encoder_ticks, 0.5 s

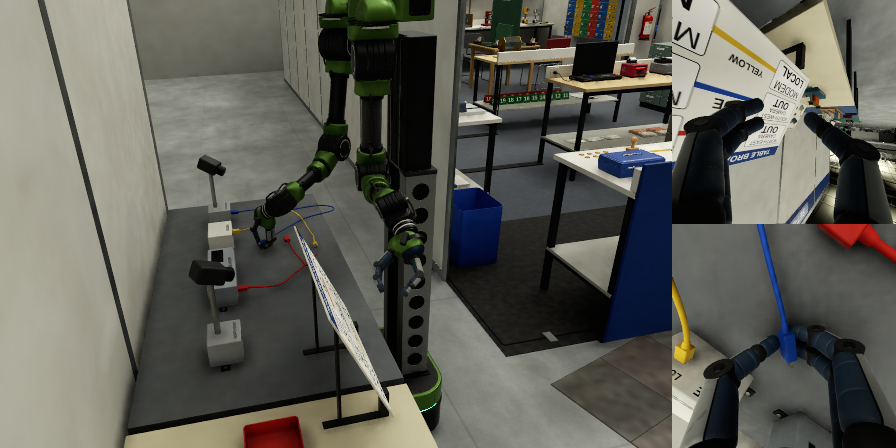R joints -44 3 75 -56 -84 -79, 445 -51 18, 18 -20 -96, -65 71 -27, 9, tips 0 -13 143, 12 14 145, -12 13 145. L joints 84 -14 115 -20 -41 -92, 170 699 229, 50 65 -58, -79 61 0, 44, tips 0 31 145, 12 -30 146, -12 -30 147. Torso joints 816. Base. Camera 511 1711 899, -18 -89 -42, -98 21 -3
1551,2081,2896,1408,1091,1153,9,0,-13,143,12,14,145,-12,13,145,2998,1894,3362,1820,1587,998,44,0,31,145,12,-30,146,-12,-30,147,816,0,0,2048

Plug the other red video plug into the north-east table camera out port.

1551,2081,2896,1408,1091,1153,33,0,-26,144,12,28,146,-12,29,146,2999,1894,3362,1820,1587,998,44,0,31,145,12,-30,146,-12,-30,147,816,0,0,2048
